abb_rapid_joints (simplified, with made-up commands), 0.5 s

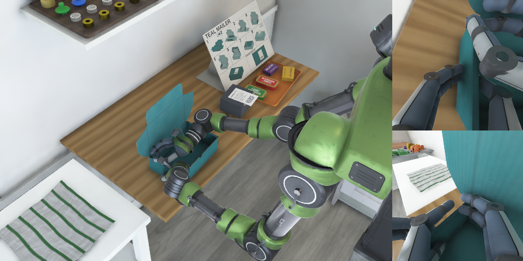R joints -14 35 40 76 -76 2, 706 125 975, 58 73 -36, 79 -61 2, 9, tips 0 -15 146, 12 14 147, -12 8 143. L joints 1 6 88 55 -62 69, 641 135 915, 62 -11 -78, 7 -98 20, 6, tips 0 25 145, 12 3 145, -12 0 147. Torso joints 717. Base. Camera -121 861 2221, 45 -54 -71, -76 -65 0
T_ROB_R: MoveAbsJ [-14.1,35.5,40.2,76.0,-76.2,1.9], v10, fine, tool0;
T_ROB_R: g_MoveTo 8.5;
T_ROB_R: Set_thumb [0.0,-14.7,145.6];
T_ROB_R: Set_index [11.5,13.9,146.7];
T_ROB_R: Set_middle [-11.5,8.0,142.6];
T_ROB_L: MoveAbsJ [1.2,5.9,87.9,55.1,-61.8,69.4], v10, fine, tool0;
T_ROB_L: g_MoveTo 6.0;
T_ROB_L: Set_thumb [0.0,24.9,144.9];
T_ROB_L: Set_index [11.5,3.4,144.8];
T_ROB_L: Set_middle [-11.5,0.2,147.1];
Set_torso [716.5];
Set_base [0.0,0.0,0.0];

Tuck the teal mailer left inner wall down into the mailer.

T_ROB_R: MoveAbsJ [-14.3,33.2,47.0,74.1,-77.9,8.7], v60, fine, tool0;
T_ROB_R: g_MoveTo 15.2;
T_ROB_R: Set_thumb [0.0,-14.9,145.7];
T_ROB_R: Set_index [11.5,14.0,147.1];
T_ROB_R: Set_middle [-11.5,21.8,149.8];
T_ROB_L: MoveAbsJ [1.2,6.0,88.3,55.2,-62.2,69.8], v10, fine, tool0;
T_ROB_L: g_MoveTo 0.0;
T_ROB_L: Set_thumb [0.0,16.9,142.9];
T_ROB_L: Set_index [11.5,13.4,138.8];
T_ROB_L: Set_middle [-11.5,6.4,144.6];
Set_torso [714.8];
Set_base [-0.1,0.0,0.0];
